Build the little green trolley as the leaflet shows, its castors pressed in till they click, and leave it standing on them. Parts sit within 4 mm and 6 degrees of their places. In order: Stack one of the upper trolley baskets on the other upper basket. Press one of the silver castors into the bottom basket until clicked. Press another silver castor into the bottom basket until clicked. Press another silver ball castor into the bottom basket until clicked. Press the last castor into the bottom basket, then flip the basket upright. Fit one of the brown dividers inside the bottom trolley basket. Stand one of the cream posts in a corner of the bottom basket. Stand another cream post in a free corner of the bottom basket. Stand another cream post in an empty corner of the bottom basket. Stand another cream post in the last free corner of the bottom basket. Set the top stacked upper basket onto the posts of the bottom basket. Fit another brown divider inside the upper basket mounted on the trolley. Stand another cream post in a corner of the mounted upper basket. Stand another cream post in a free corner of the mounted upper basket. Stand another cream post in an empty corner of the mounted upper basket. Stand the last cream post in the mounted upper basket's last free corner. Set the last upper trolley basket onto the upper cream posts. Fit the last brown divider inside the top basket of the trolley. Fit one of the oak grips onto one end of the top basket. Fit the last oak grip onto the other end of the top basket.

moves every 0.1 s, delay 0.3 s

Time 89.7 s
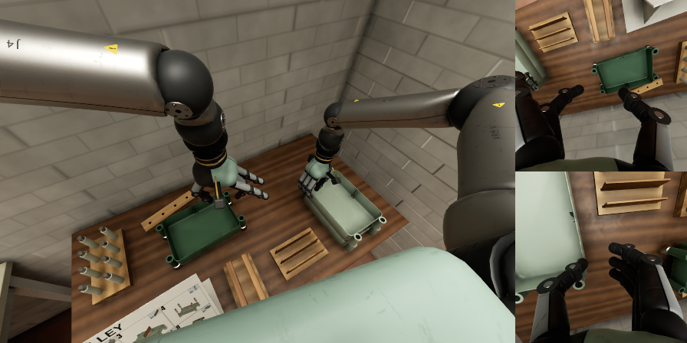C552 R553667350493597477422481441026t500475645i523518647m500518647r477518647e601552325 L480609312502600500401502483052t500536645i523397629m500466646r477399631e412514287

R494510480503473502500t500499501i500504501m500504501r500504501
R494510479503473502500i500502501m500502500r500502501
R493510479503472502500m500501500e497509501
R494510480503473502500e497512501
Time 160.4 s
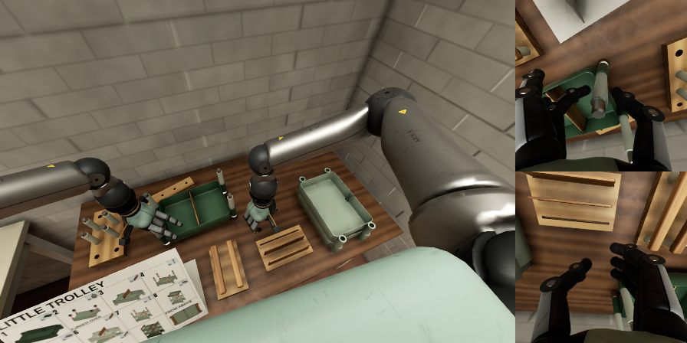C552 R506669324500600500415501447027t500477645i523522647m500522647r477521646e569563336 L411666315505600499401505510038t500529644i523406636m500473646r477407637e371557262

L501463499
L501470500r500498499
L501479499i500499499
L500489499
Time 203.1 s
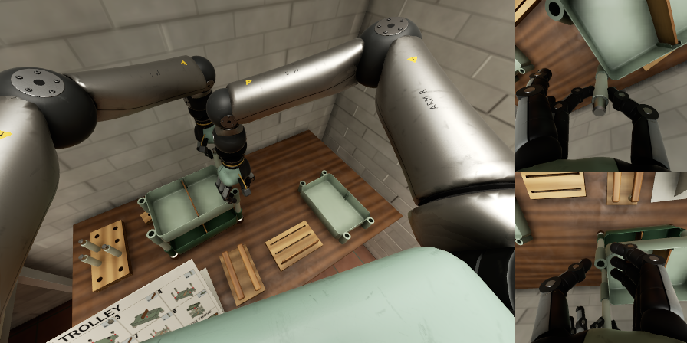C552 R485637334500600500414500448028t500476645i523522646m500522647r477522647e553535335 L465634368504600499401505509014t500516643i523422645m500485646r477419644e434539301

L500500498t500500499m500501500
Lt500501500m500500501
Lm500500499
Lt500500499m500500499
L500499498t500501500
Lt500504500i500498499m500496500r500499499
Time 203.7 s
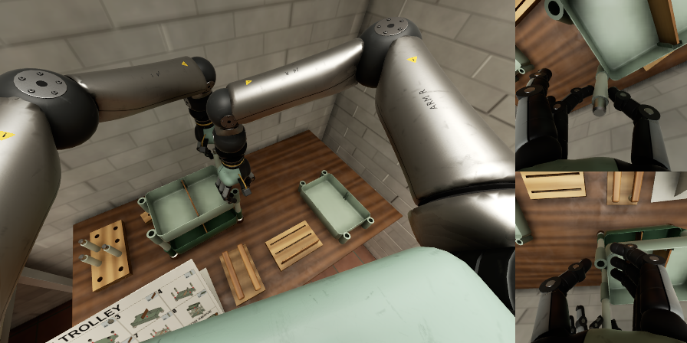C552 R485637334500600500414500448028t500476645i523522646m500522647r477522647e553536335 L465634368504600499401505510019t500518644i523422645m500482646r477419644e434540301

L499496498t500510501i500487493m500491500r500489493
L499487498t500511501i500482489m500491500r500487492
L499475497t500507501i500482488m500494500r500487491
L498463495t500503501i500488491r500488491
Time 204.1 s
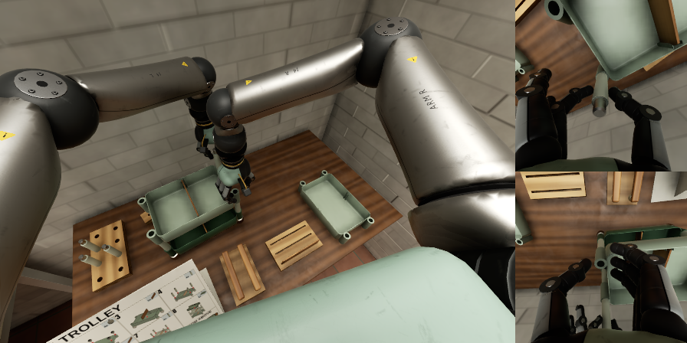C553 R485637334500600500414500448028t500476645i523522646m500522647r477522647e553535335 L464633368504600499401505510026t500522644i523418643m500478646r477417643e434539301

L495457491i500492494r500491493
L486461482r500494495e479467487
L476470472500500501500i500498498e466467482
L469488464r500498499e456480481
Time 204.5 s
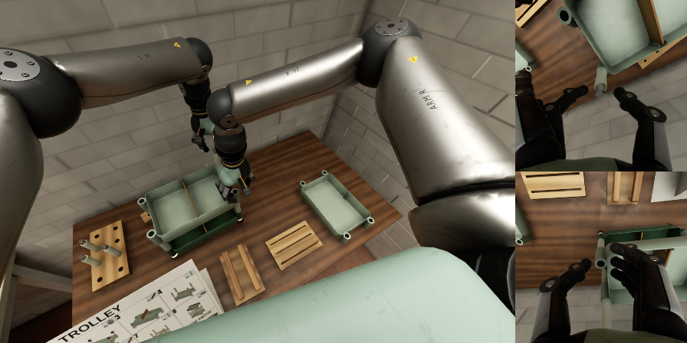C553 R485637334500600500414500448028t500476645i523522647m500522647r477522647e553535335 L463619366504600499401504510039t500529645i523400631m500473646r477401632e431530299

L467505461i500499499e453494482
L467515463i500498498
L467518464500501500500
L468519465i500496497
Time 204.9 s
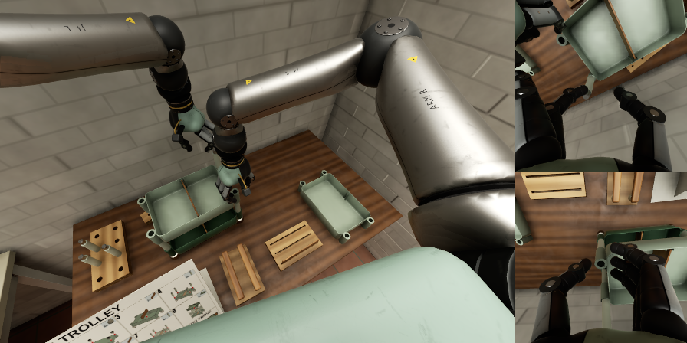C552 R485636334500600500414500448028t500476645i523522646m500522647r477522647e553535336 L452613353503600500401503510039t500529645i523400632m500473646r477398629e412520291

L467520465
L465519466499501501500i500498498
L464519468
L464519471500500501500
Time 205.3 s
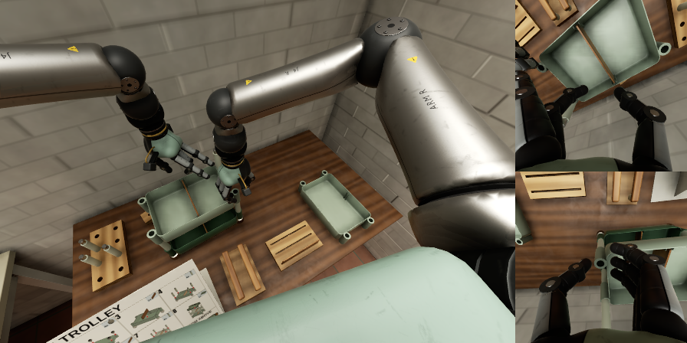C552 R485637334500600500414500448028t500476645i523522646m500522647r477522647e553536335 L437622337503600500401503511039t500529645i523398630m500473646r477397629e393524280

L462520472
L460520473
L460519475500501501500
L459518477
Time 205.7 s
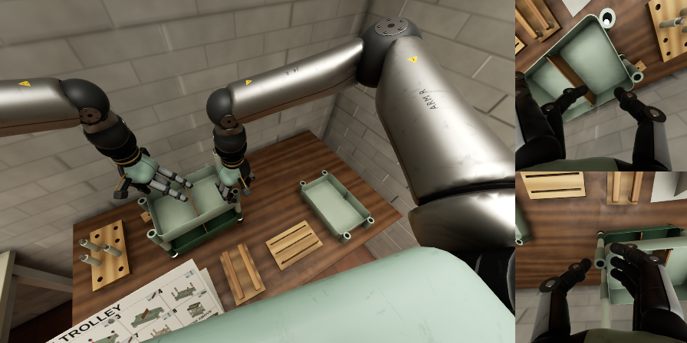C552 R485637334500600500414500448028t500476645i523522646m500522647r477522647e553536335 L418632323502600500401502511039t500529645i523398629m500473646r477397629e379529269

L459518478e482509474
L458519480e483513474
L457518482500501501500e483521474
L457519483e485523475
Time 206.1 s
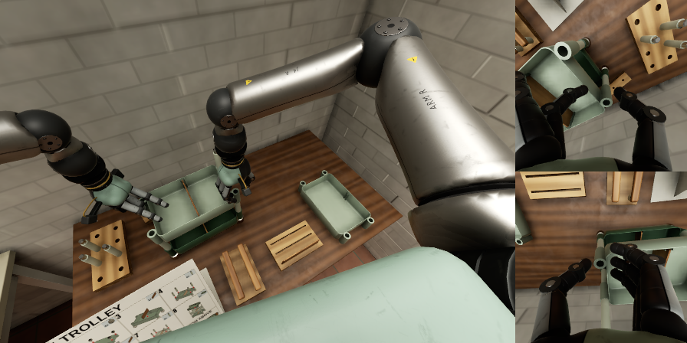C552 R485637334500600500414500448028t500476645i523522646m500522647r477522647e553536336 L402639314502600500401502512039t500529645i523398629m500473646r477397629e369534256

L456520483
L460525484500500501500
L465530486e495521489
L473536489
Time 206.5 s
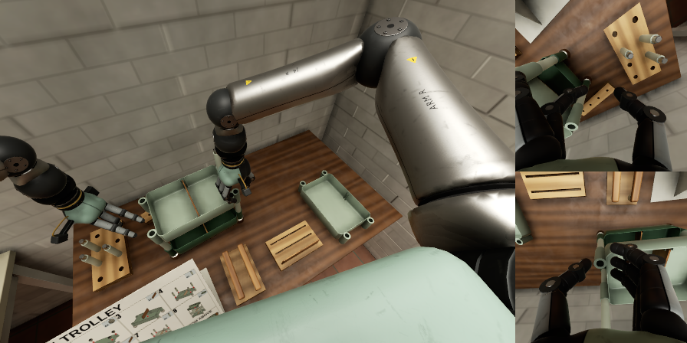C552 R485637334500600500414500448028t500476645i523522647m500522647r477522647e553536336 L383649307501600500401501513039t500529645i523398629m500473646r477397629e363543244

L481539492
L491534496501500501500
L497526498
L500512499
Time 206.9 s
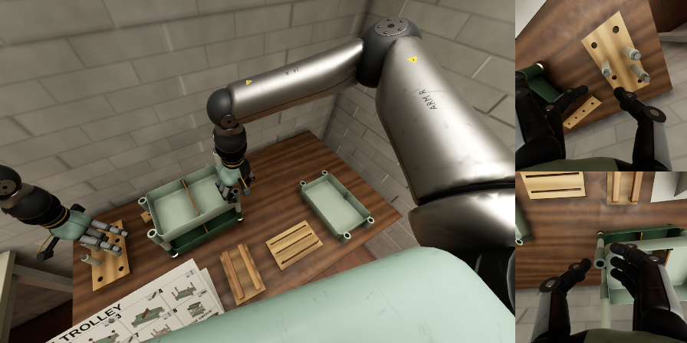C552 R485637335500600500414500448028t500476645i523522646m500522647r477522647e553536336 L370664302501600499401501513039t500529645i523398629m500473646r477397629e361551241

hold
hold
L502507500t500498500m500501501
L502517501500501501500t500499500m500501500e503517508
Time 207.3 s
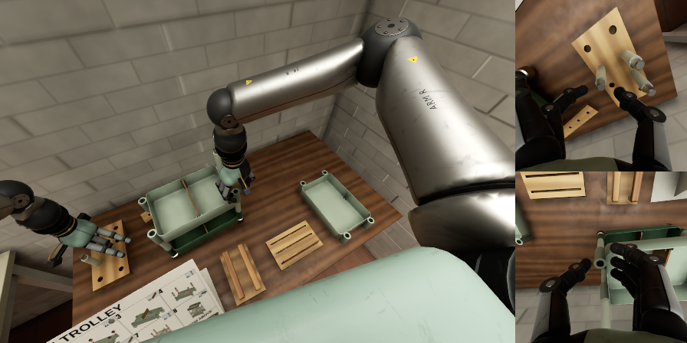C552 R485637334500600500414500448028t500476645i523522647m500522647r477522647e553536336 L369672302500600500401500513039t500529645i523398629m500473646r477398629e362554242

L502523502t500490497i500502502m500514496r500502502e504523508
L502525501t500498500i500499500m500501500r500500499e505518509
L501522500t500496499i500500499m500505499r500501500
L501516499t500502501m500496502r500499499
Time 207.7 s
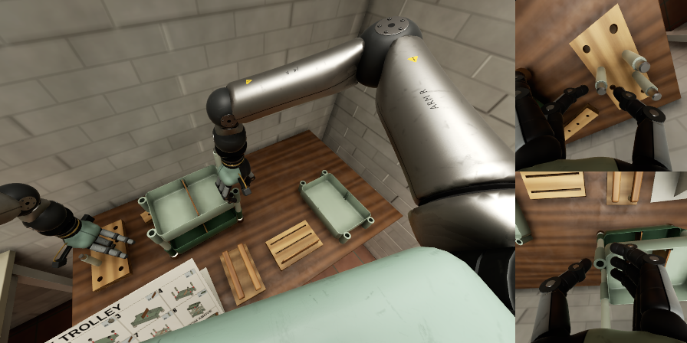C552 R485636334500600500414500448028t500476645i523522646m500522647r477522647e553535336 L369678302500600500401500514033t500526645i523398630m500476646r477398629e362559244

L502507499i500498498m500498501
hold
L501499499i500496496
hold
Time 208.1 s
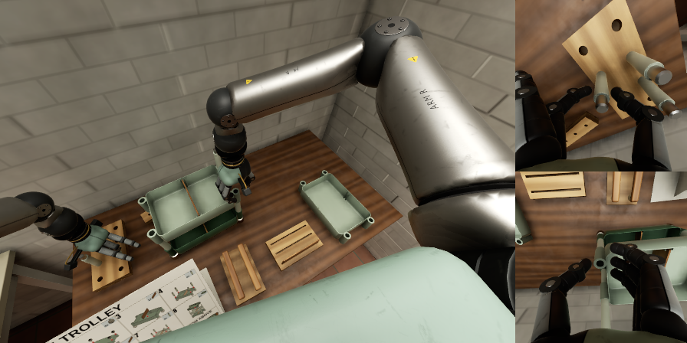C552 R485636334500600500414500448028t500476645i523522646m500522647r477522647e553535336 L369686302500600500401500514030t500525645i523401632m500477646r477397629e364563246

Li500497497
hold
Lt500497500i500497497m500503500
L501499499t500495500m500505500
L501500499
Lt500495500i500497497m500505500
Lt500495500m500505500
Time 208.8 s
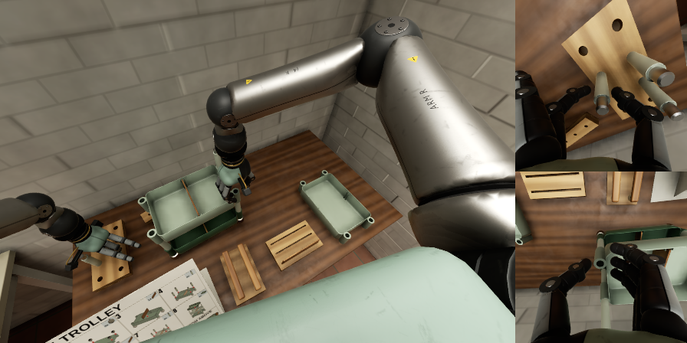C552 R485636334500600500414500448028t500476645i523522647m500522647r477522647e553535336 L369686302500600500401500514027t500523645i523400632m500479646r477397629e364564246

Lt500495500m500505500
Lt500493498i500497497m500512496r500501501
Lt500477489i500499499m500535480r500505504
Lt500463477i500502502m500551459r500506505
Lt500460472i500505504m500553452r500506505
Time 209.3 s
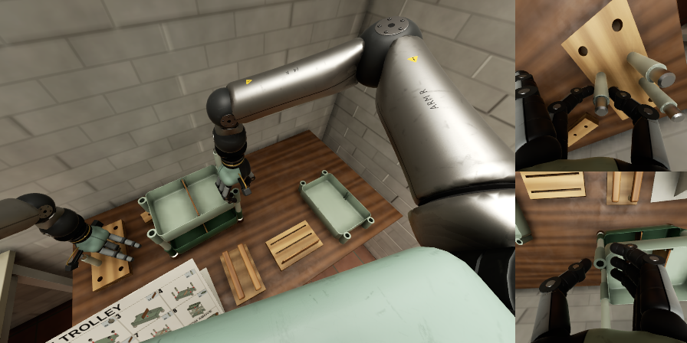C552 R485636334500600500414500448028t500476645i523522647m500522647r477522647e553535336 L369686302500600500401500514019t500519645i523401632m500483647r477397629e364564246

L501492500t500460472i500506504m500554452r500506505
L502479500t500461473i500506504r500506505
L507468504t500462474i500505504r500507505
L515461510500499500500i500507504r500507504
